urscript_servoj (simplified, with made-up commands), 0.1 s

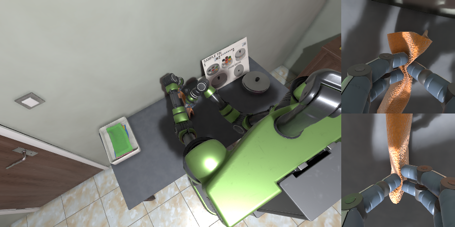R joints -17 14 104 39 -97 116, 528 -7 908, 9 4 -99, 4 -100 -4, 0, tips 0 -5 144, 12 12 145, -12 10 147. L joints -15 36 69 35 -83 112, 693 -2 909, 13 0 -99, 11 -99 1, 0, tips 0 19 144, 12 3 145, -12 2 144. Torso joints 614. Base. Camera 19 320 1980, 44 -15 -89, -49 -87 -10
right: servoj([-0.3042, 0.2426, 1.8163, 0.6876, -1.6953, 2.0222])
right: rq_move(255)
right: set_thumb([0.000, -0.005, 0.144])
right: set_index([0.012, 0.012, 0.145])
right: set_middle([-0.012, 0.010, 0.147])
left: servoj([-0.2615, 0.6310, 1.2129, 0.6094, -1.4495, 1.9472])
left: rq_move(255)
left: set_thumb([0.000, 0.019, 0.144])
left: set_index([0.012, 0.003, 0.145])
left: set_middle([-0.012, 0.002, 0.144])
set_torso([0.614])
set_base([0.000, 0.000, 0.0000])

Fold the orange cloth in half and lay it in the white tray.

right: servoj([-0.3549, 0.2675, 1.8725, 0.6654, -1.6925, 2.0980])
right: set_thumb([0.000, 0.012, 0.135])
right: set_index([0.012, 0.002, 0.142])
right: set_middle([-0.012, -0.006, 0.140])
left: servoj([-0.2214, 0.6051, 1.3382, 0.6283, -1.5033, 1.9890])
left: set_thumb([0.000, 0.005, 0.139])
left: set_index([0.012, 0.014, 0.139])
left: set_middle([-0.012, 0.011, 0.139])
set_base([0.000, 0.000, -0.0002])
